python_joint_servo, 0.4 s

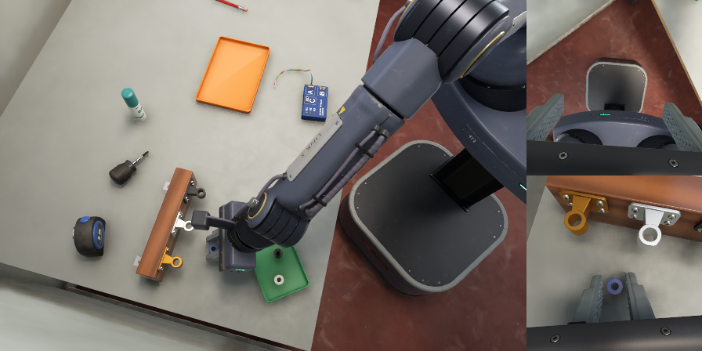R joints -12 71 -22 61 -37 32 68, 709 -224 27, 41 -29 -86, -58 -82 0, 25. L joints -45 18 -7 85 -13 90 40, 375 44 390, 0 0 -100, 0 -100 0, 110. Torso joints 536. Camera 731 -62 743, -24 -29 -93, -79 61 2
right.servo_j([-0.214, 1.231, -0.379, 1.070, -0.637, 0.559, 1.184])
right.gripper.move(0.025)
left.servo_j([-0.793, 0.307, -0.129, 1.490, -0.235, 1.568, 0.692])
left.gripper.move(0.110)
torso.move(0.536)

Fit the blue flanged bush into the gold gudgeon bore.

right.servo_j([-0.213, 1.230, -0.378, 1.071, -0.637, 0.560, 1.182])
right.gripper.move(0.019)
